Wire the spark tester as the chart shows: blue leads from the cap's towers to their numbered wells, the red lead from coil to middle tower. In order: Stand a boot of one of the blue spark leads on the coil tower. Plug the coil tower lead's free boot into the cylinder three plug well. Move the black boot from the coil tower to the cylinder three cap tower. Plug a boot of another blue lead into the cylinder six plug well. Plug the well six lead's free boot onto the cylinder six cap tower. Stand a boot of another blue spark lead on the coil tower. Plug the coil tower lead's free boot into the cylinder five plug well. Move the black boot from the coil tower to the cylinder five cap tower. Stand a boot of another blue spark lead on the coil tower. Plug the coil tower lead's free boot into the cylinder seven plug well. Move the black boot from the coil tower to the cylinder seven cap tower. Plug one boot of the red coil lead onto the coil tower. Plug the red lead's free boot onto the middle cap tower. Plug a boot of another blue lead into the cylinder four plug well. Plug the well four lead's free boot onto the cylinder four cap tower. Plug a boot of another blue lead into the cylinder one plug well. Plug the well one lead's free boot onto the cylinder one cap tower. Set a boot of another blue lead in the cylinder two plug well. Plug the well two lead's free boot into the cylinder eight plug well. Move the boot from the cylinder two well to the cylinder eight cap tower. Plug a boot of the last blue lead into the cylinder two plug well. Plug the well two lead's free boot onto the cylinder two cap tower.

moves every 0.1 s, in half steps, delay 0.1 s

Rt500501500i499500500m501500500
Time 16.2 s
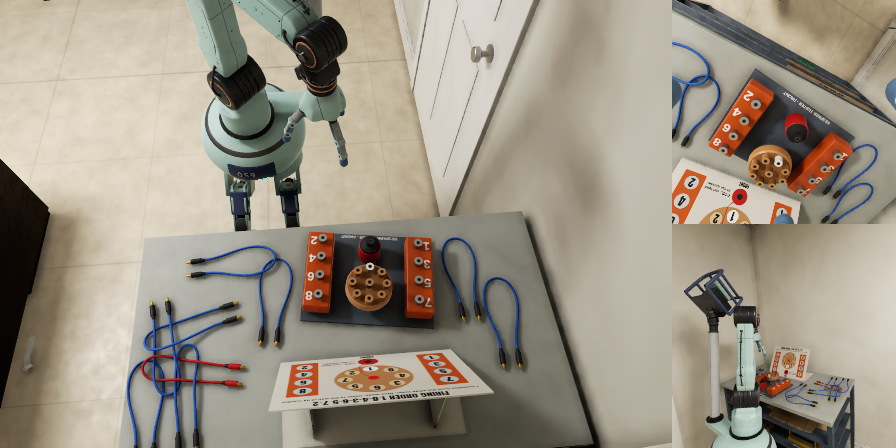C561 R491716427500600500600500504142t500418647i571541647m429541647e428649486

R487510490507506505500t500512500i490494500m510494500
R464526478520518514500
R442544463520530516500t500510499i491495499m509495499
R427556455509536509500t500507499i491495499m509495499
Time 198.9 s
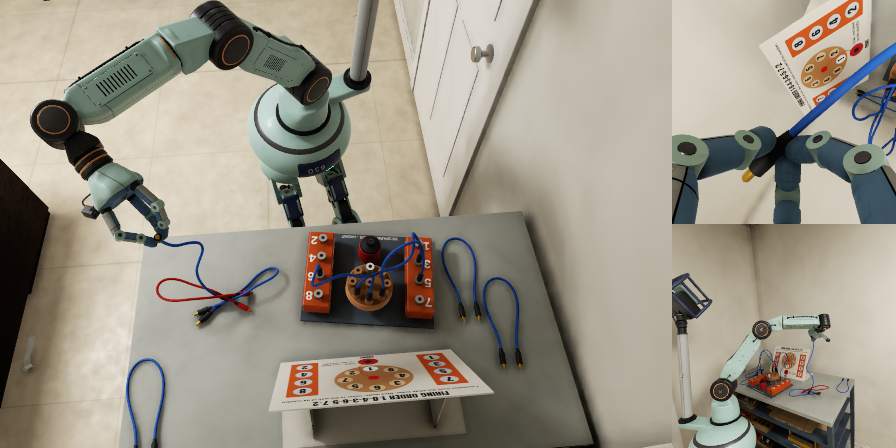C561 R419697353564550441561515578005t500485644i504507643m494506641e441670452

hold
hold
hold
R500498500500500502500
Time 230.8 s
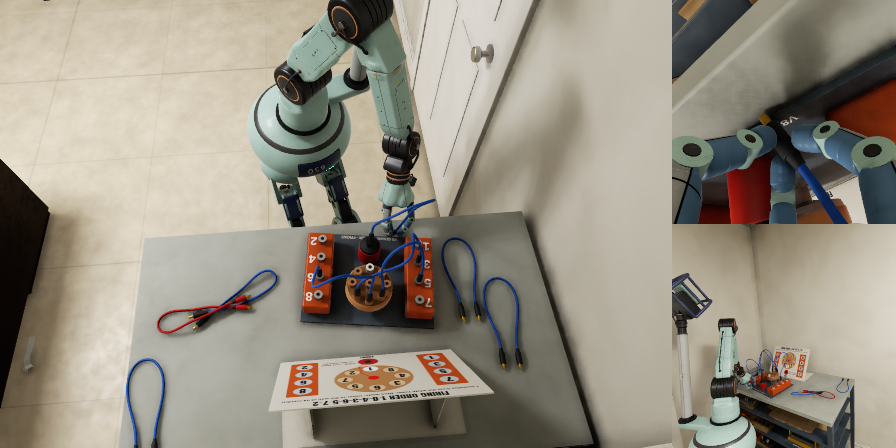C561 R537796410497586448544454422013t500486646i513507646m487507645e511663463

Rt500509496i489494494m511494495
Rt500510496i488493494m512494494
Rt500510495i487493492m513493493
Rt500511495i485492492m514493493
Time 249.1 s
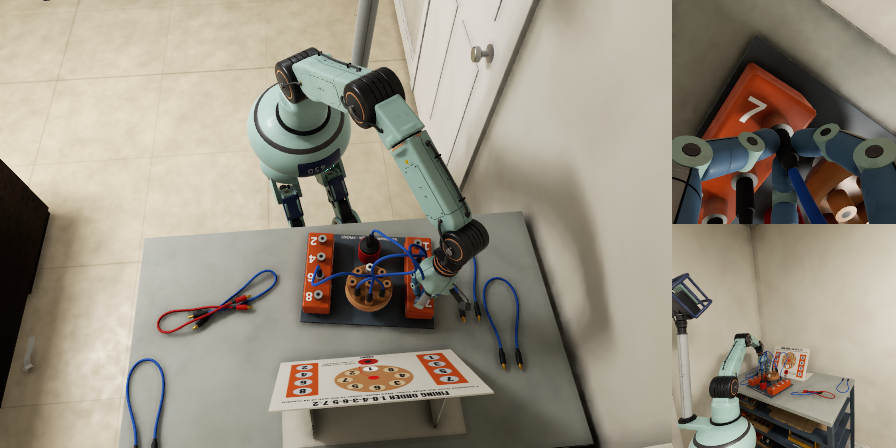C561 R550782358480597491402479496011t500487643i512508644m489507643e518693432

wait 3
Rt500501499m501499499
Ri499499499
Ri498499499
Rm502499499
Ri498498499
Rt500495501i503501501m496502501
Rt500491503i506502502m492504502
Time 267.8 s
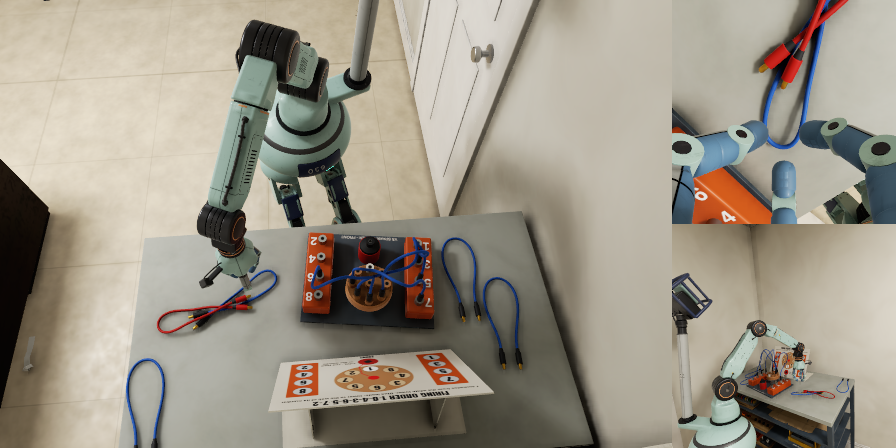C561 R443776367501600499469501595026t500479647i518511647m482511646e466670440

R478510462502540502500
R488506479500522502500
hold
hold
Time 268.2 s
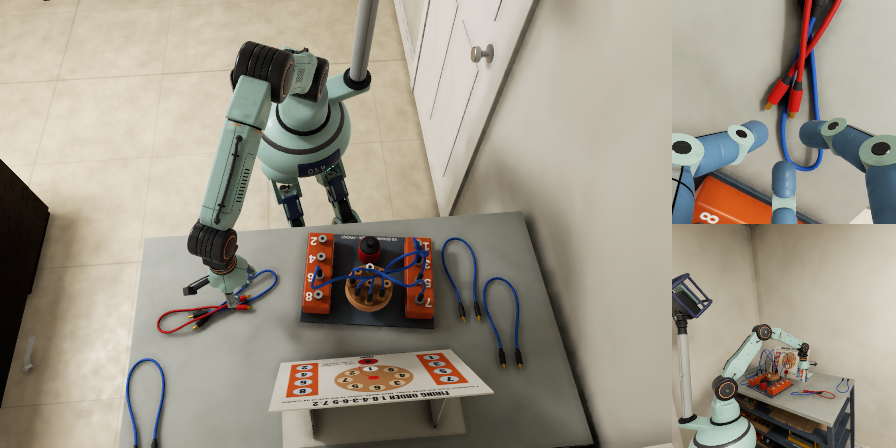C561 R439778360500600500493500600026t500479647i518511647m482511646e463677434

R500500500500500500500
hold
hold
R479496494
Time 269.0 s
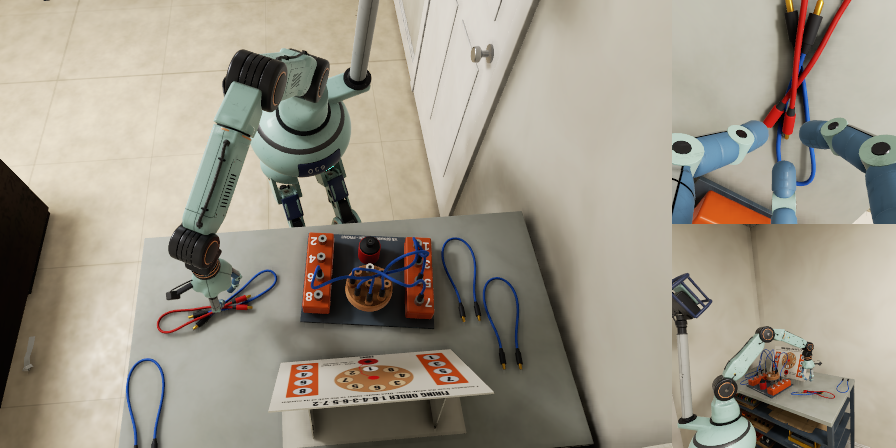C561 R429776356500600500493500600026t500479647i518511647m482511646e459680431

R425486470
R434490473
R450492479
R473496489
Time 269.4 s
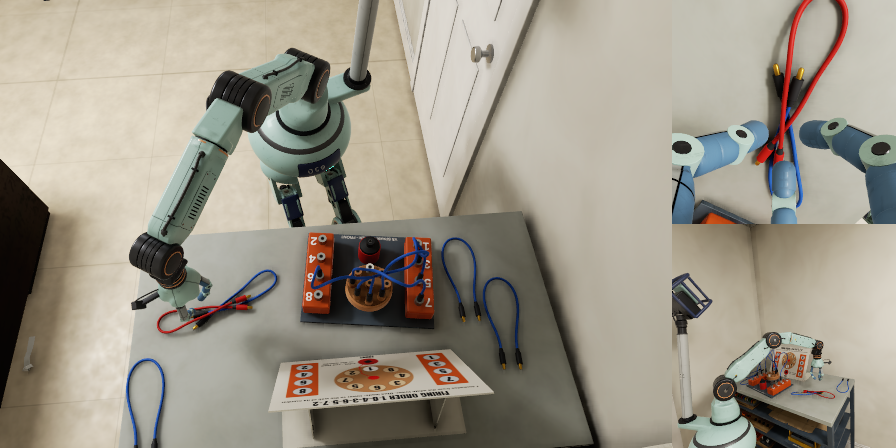C561 R415773350500600500493500600026t500479647i518511647m482511646e450689426

R492498497
hold
hold
R511520507500488500500t500501500i499499500m501500500
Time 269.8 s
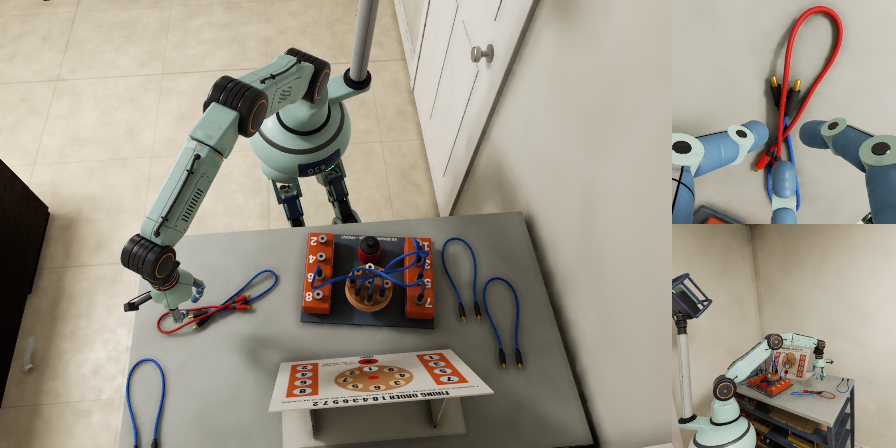C561 R411773349500600500493500600026t500479647i518511647m482511646e448692425

R523542514500472500500t500505498i494496497m506497497
R534558521500462500500t500501500i499499500m501500500
R538564524500458500500m500500501
R534560521500460500500
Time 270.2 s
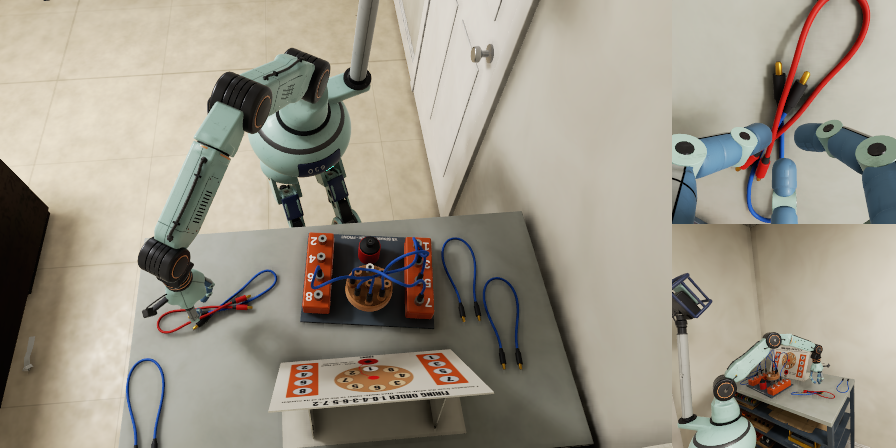C561 R416781352500600500476500597020t500482646i515508645m485509645e450690426

R528548519500468500500
R517526512500482500500i501501500
hold
hold
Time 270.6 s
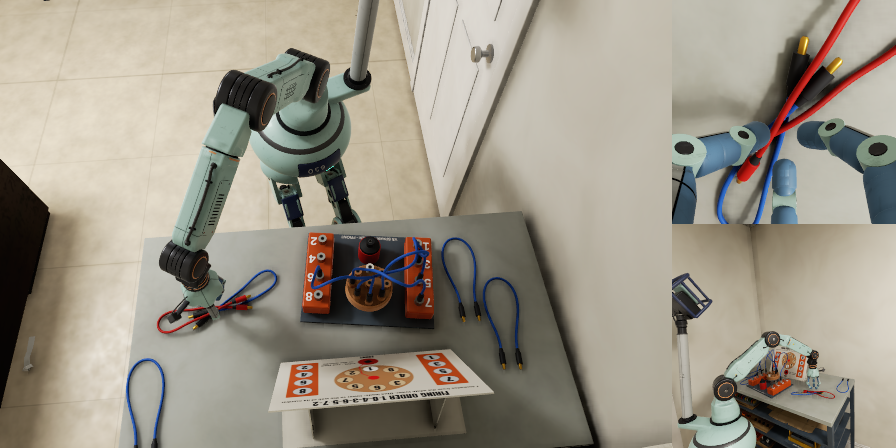C561 R422791356500600500453500588024t500480646i517510647m483510647e453688426

hold
hold
R500522500
R500540500
R500540500
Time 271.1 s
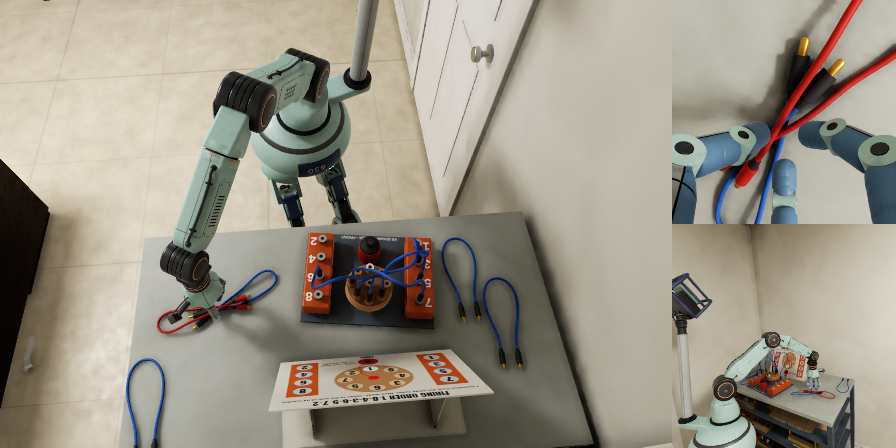C561 R422794356500600500454500589024t500480646i517510647m483510647e453689425

R500528498
R500518500
R500512500
hold
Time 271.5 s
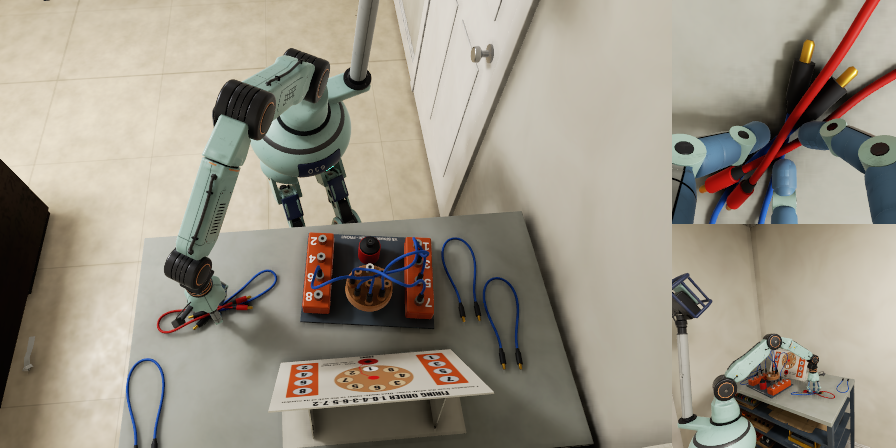C561 R421799356500600500454500589024t500480646i517510646m483510647e452692423

hold
Rt500505500i496497500m505497500
hold
Rt500505500m505497500
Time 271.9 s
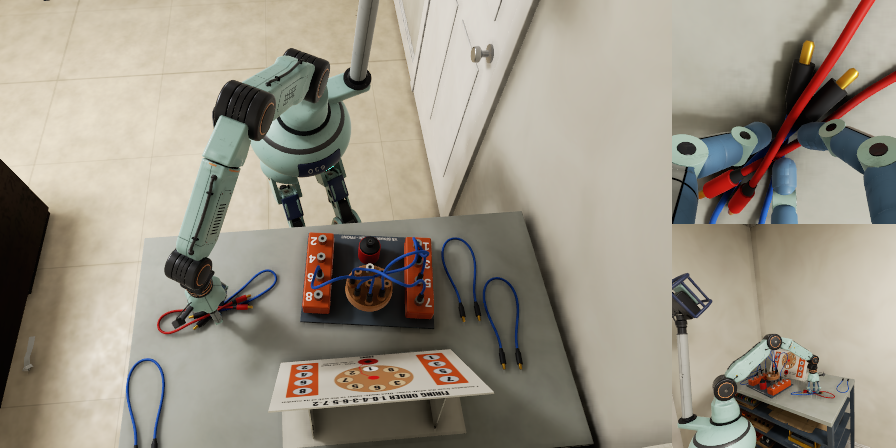C561 R421800356500600500454500589020t500483647i516510647m485509647e452693423

Rt500505500i495497500m506497499
Rt500505500i495497500m506496499
Rt500506500i495497500m507496499
Rt500506499i494496499m507496498
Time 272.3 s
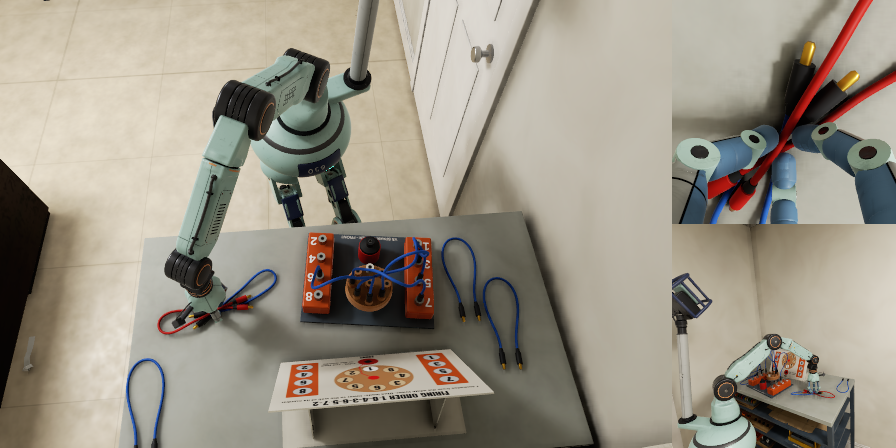C561 R421800356500600500454500589012t500487647i512508648m487507648e452693423

Rt500507499i494496499m503498498
Rt500503499i493495499
Rt500506497i493495496m509494496
Rt500512494i487491491m516490492
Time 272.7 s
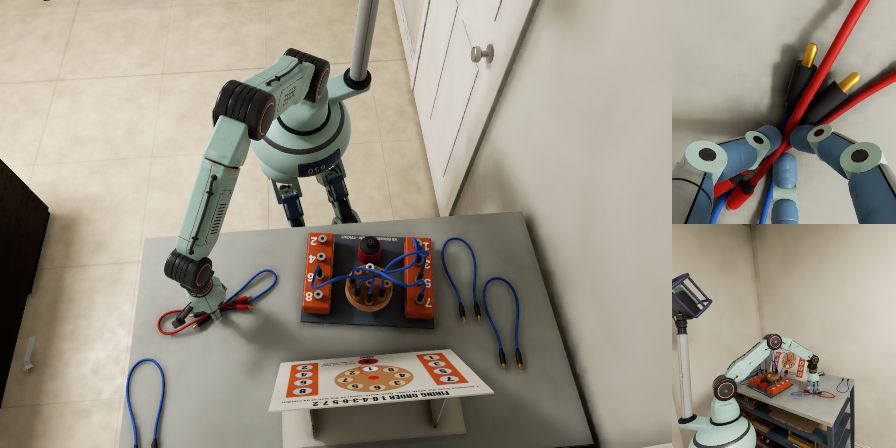C561 R421800356500600500454500589011t500489648i510507649m487508649e452693423

Rt500517491i481488487m522487487
Rt500515492i483489488m520488488
Ri483489489
Rm520489488
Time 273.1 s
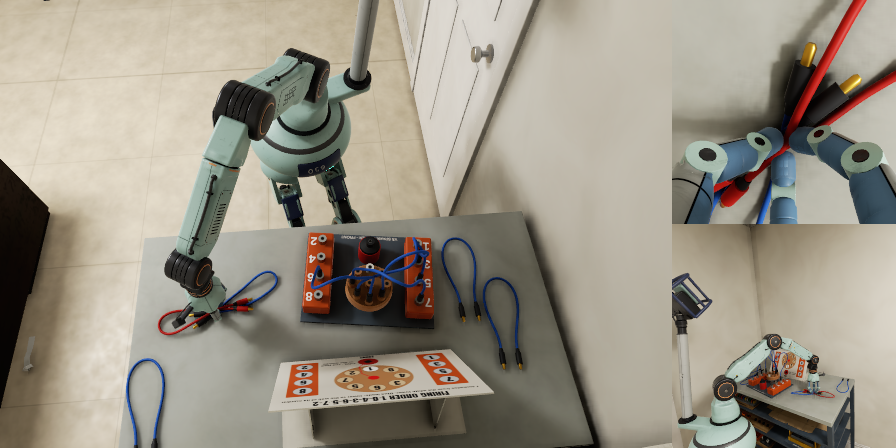C561 R421800356500600500454500589007t500490647i510507648m488506649e452693423

hold
Rt500514492i482488488m521489487
hold
R500494500t500515492m521488487
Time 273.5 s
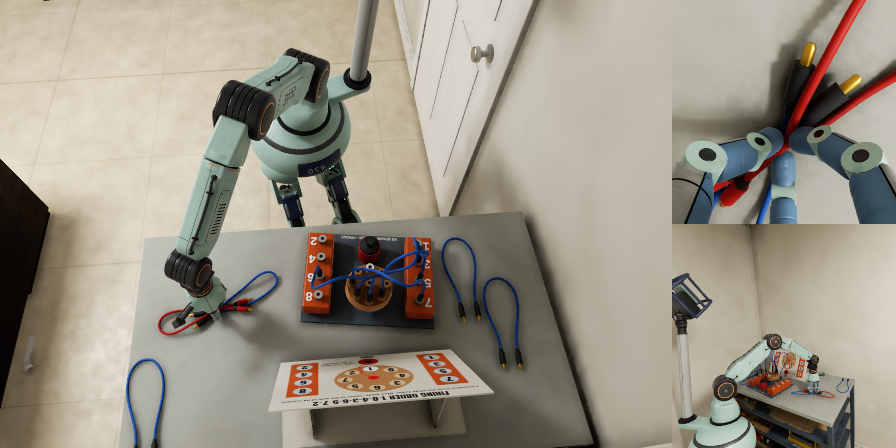C561 R421800356500600500454500589007t500491647i510507648m488506648e452693423

R500480498500502500500m522488487
R501464492500508500500i481487487m522488486
R502452484500516500500
R505458468500528500500
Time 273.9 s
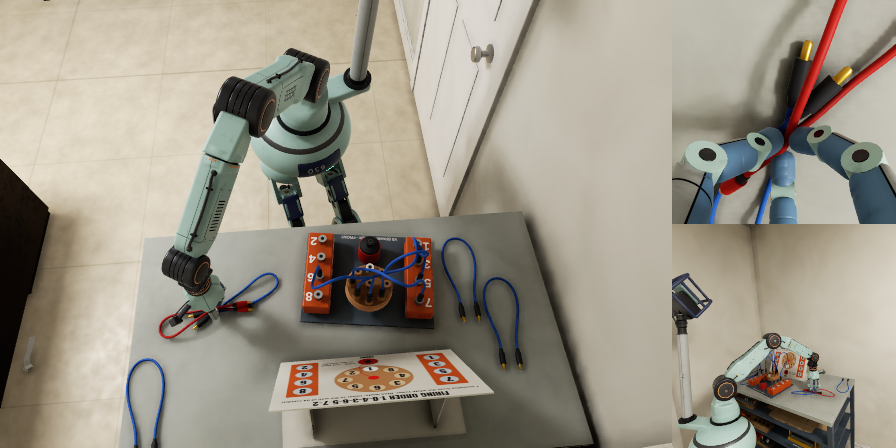C561 R422794354500600500458500591007t500491647i510507648m488506648e453691424

R507472452500542500500
R508494442500546500500
R508514440500546500500
R507534452500534500500
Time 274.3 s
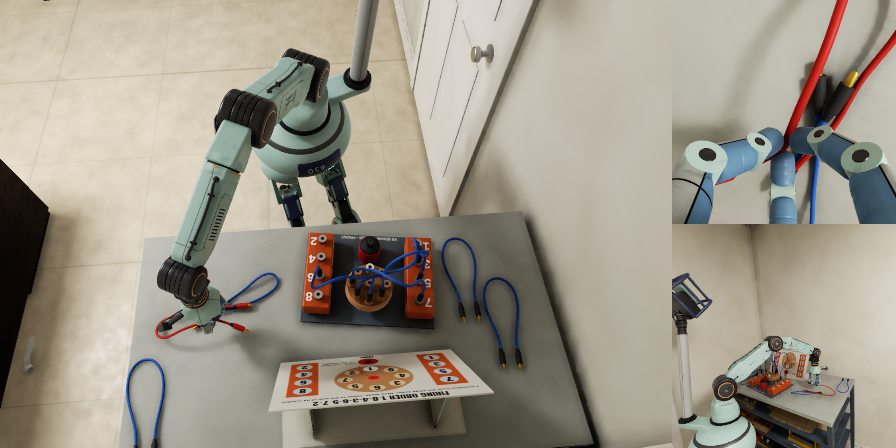C561 R423790344500600500487500599007t500491647i510507648m488506648e453696421

R503550468498516500500
R502552482498506500500
R503542492
R502524498
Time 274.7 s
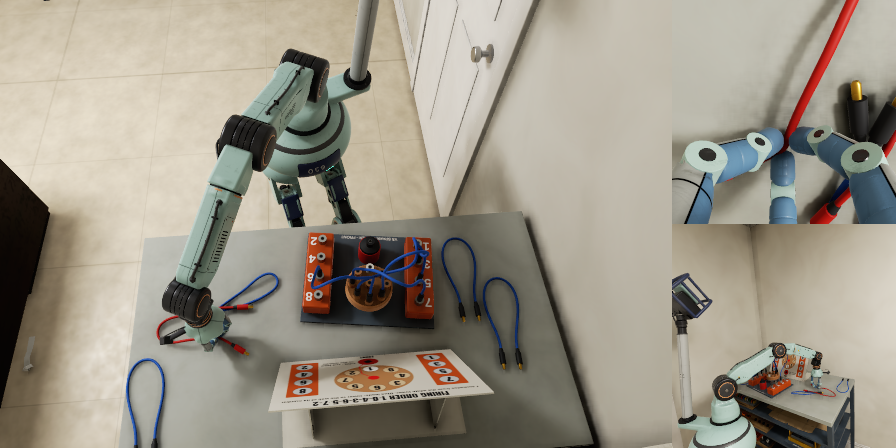C561 R424800338500600500499500600007t500491647i510507648m488506648e452709415

R500510500
hold
hold
hold
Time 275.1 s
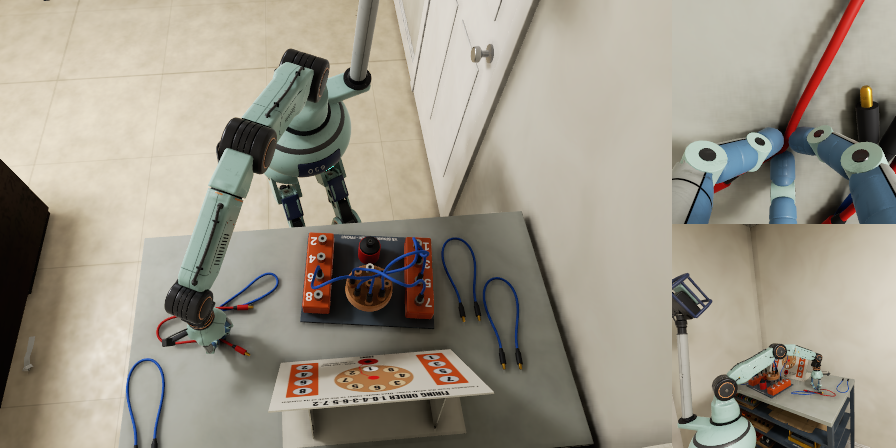C561 R424802338500600500499500600007t500491647i510507648m489506648e452710415

Rt500512493i484489489m519490488
Rt500502497i494495495m508496494
Rt500493499i505501498m498503498
Rt500490500i508503499m494505499
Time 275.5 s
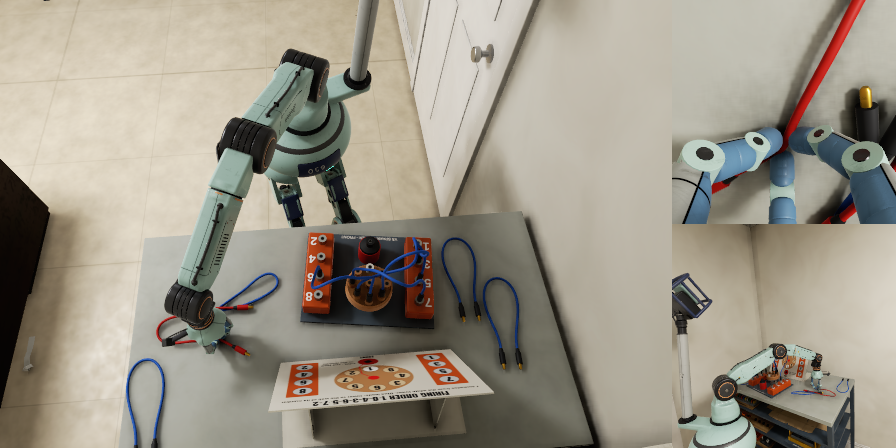C561 R424802338500600500499500600008t500489647i510507647m488505647e452710415

Rt500491500i509504500m493506500
Ri506503500m495503500
Rt500499500i502501500m498501500
hold
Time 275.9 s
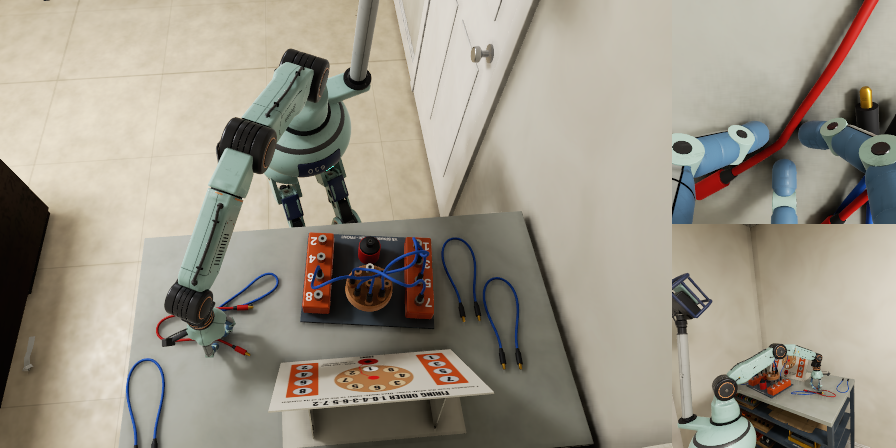C561 R424802338500600500499500600025t500479646i518510646m483510646e452710415

R500486500
R500466500
R500450500500494500500
R502444498500484500500
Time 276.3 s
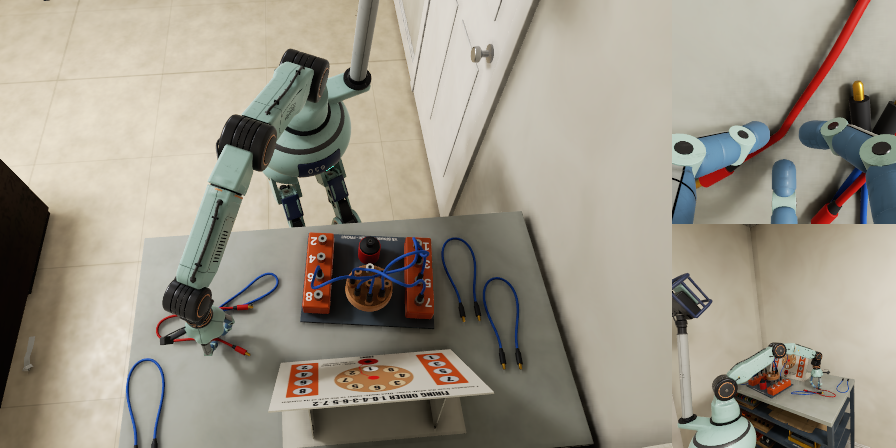C561 R424799338500600500499500600025t500480647i518510646m483510646e452709415

R504456498500468500500
R504474498500454500500t500499500i501500500m499501500
R506488499502446500500
R506494497502442500500t500499500
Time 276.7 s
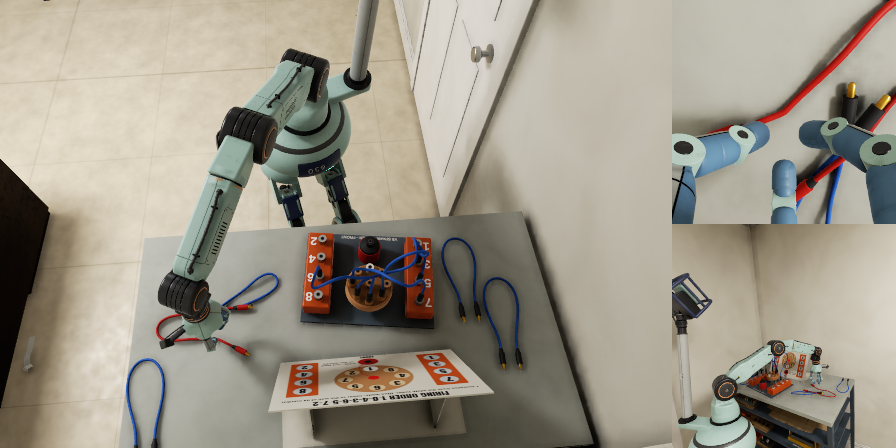C561 R425789337500600500471500596026t500480647i518510646m482510647e453705417

R506496499500440500500
R506496499500440500500
R506494499500438500500
R506496499500440498500
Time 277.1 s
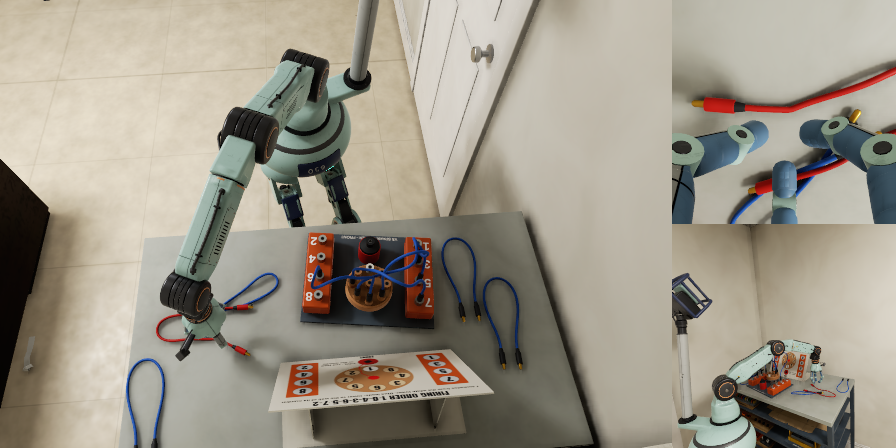C561 R426788337500600500436500577027t500479647i519510646m482511647e453704417

R506496499500440498500
R506496499500438500500
R506496499500438500500
R506496499500440500500
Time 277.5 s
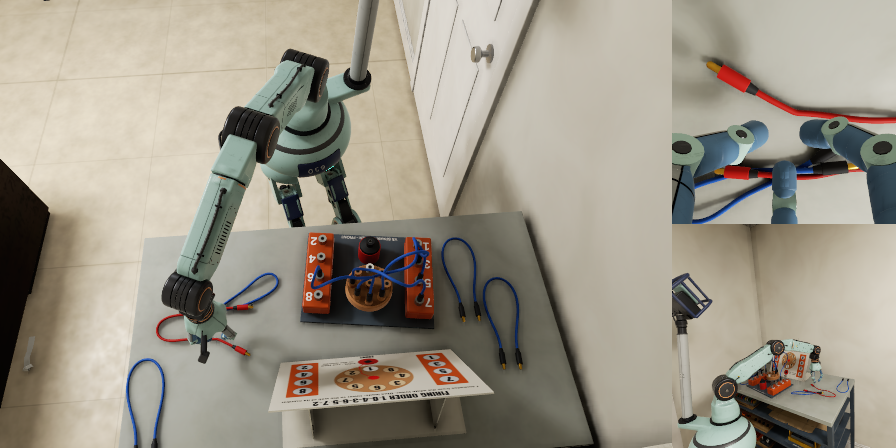C561 R427787337500600500408500540027t500479647i519510646m482511647e454704417

R508496497500440500500
R508494497500440500500
R506496499500440500500
R506496499500440500500
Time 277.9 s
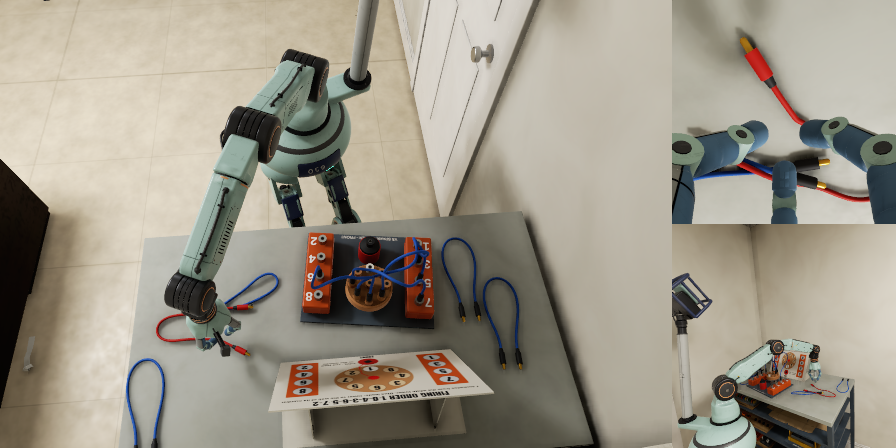C561 R429786336500600500401500489027t500479647i519510646m482511647e455704417

R506496499500440500500
R506496499500440500500
R506496499500440500500
R506496499500440500500
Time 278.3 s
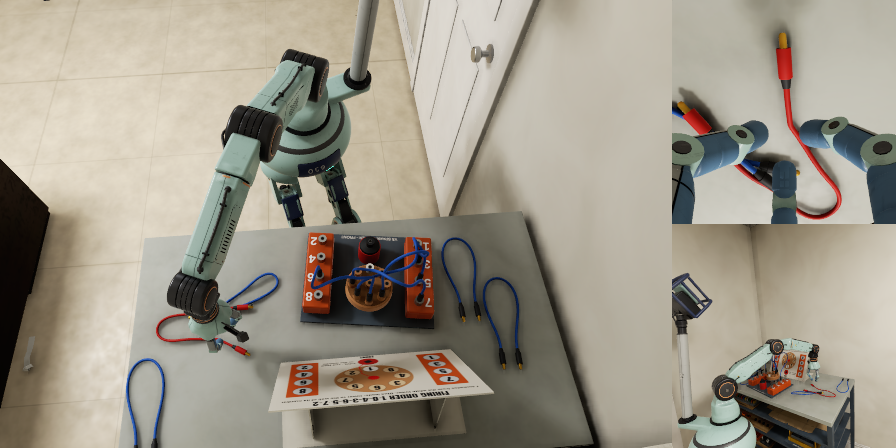C561 R431785336500600500416500446027t500479647i519510646m482511647e456703417

R506496499500438500500
R506496499502438500500
R504496498502454500500
hold
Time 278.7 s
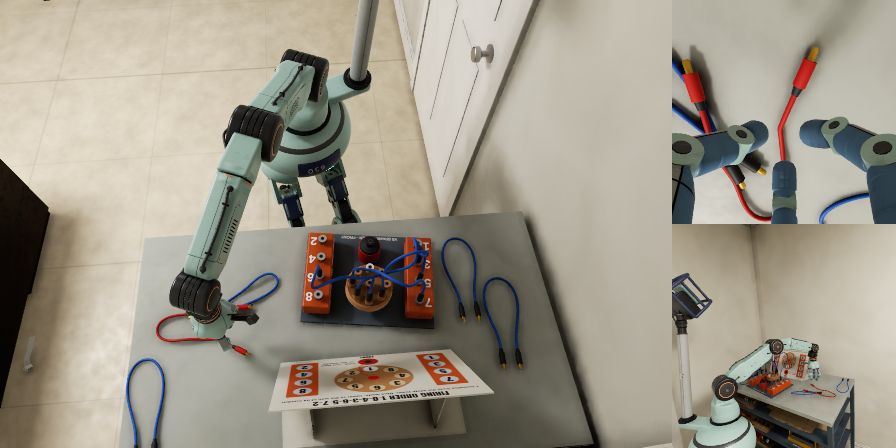C561 R432784336500600500448500414027t500479647i519510646m482511647e456703417

hold
R502500500500496498500
R504498498500474498500
R504498498500452500500
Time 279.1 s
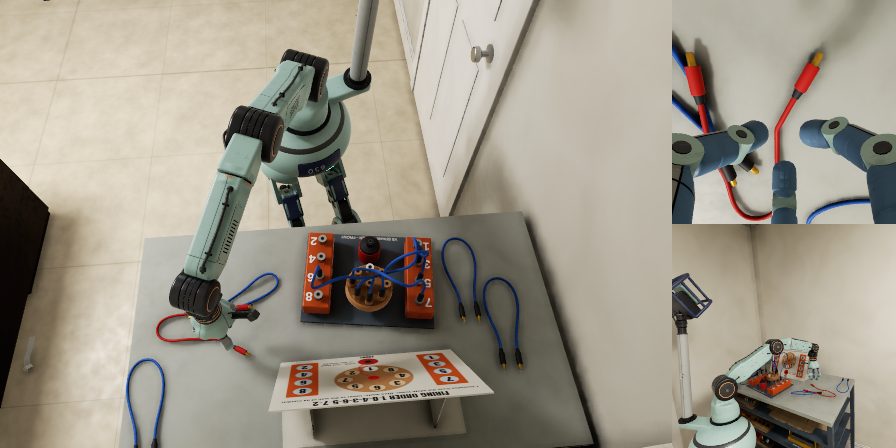C561 R432784335500600500455501410027t500479647i519510646m482511647e456703416

R506496499500442500500
R506496499500438500500
R506496499500438500500
R508496499500440500500
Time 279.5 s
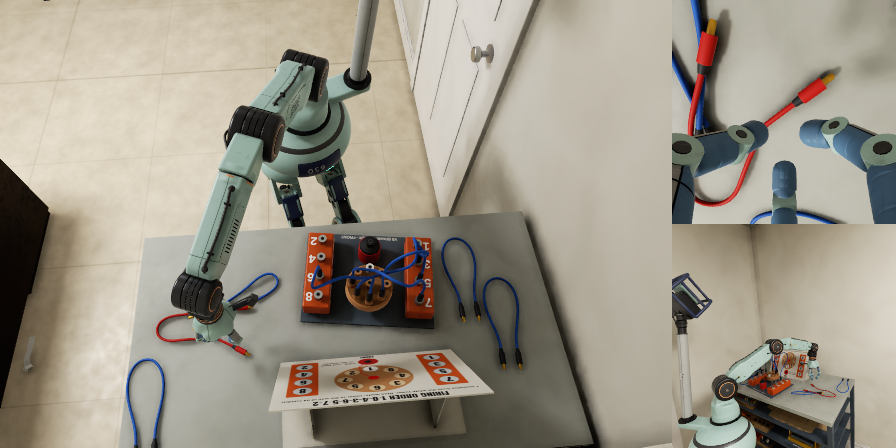C561 R433783335500600500498500400027t500479647i519510646m482511647e457703416

R508496499500440500500
R506496499500440500500
R506496497500440500500
R506494497500438500500
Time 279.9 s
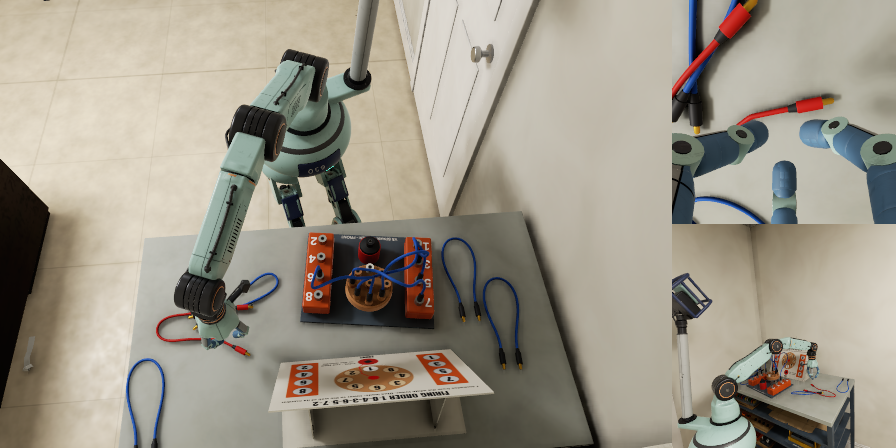C561 R435782335500600500542500409027t500479647i519510646m482511647e458702416

R506496499500438500500
R506496499500440500500
R506496499500440500500
R506496499500440500500
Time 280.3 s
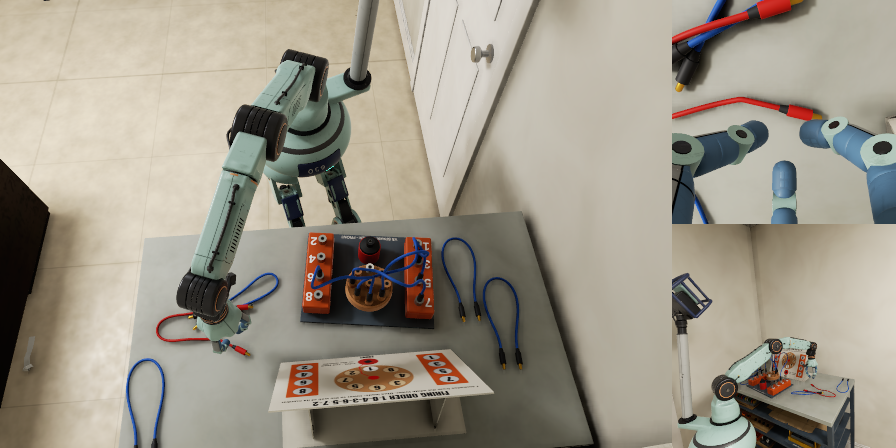C561 R436781334500600500579500438027t500479647i519510646m482511647e459702416

R506496499500440500500
R506494499500440500500
R506494499500440500500
R506496497500438500500
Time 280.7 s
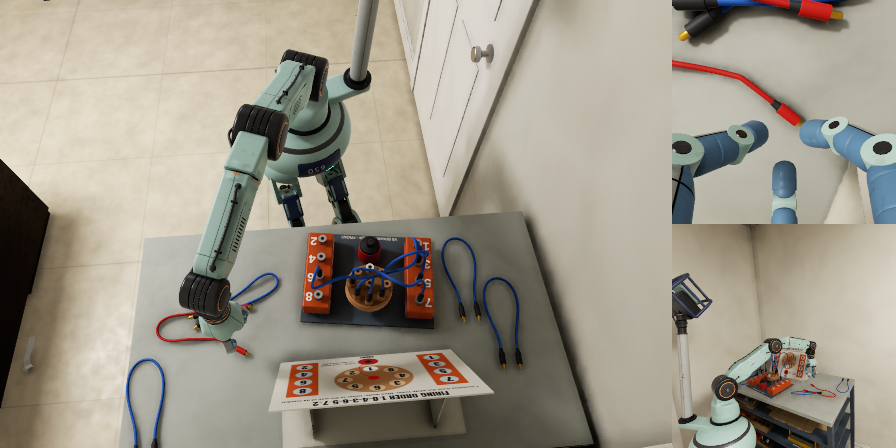C561 R438780334500600500598500480027t500479647i519510646m482511647e459702416

R508496497500438500500
R508496499500440500500
R506496499500440500500
R506496499500440500500
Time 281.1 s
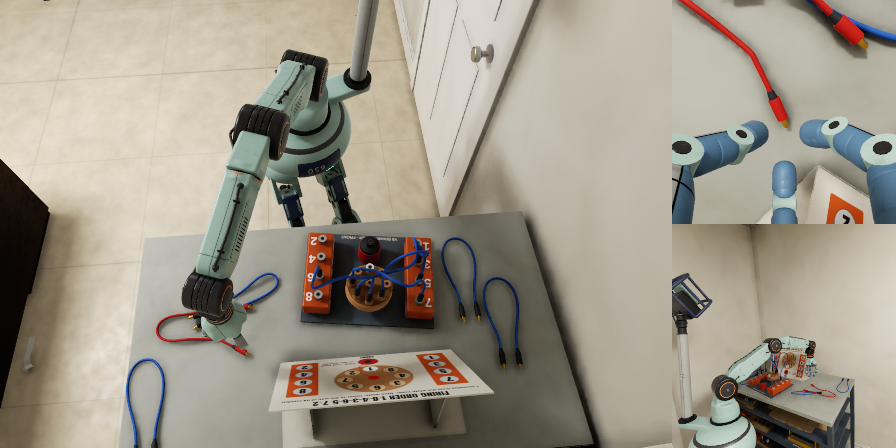C561 R439779334500600500597500526027t500479647i519510646m482511647e460701416

R506496499500440500500
R506494499500438500500
R506496499500440500500
R506496499500442500500
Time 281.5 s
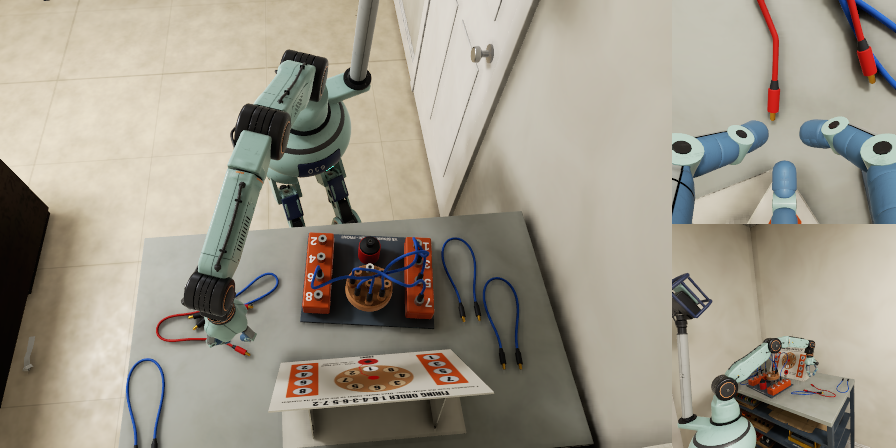C561 R441778333500600500575500567027t500479647i519510646m482511647e461701416

R506496499500448500500
R504496498500458500500
R502498498500478500500
hold
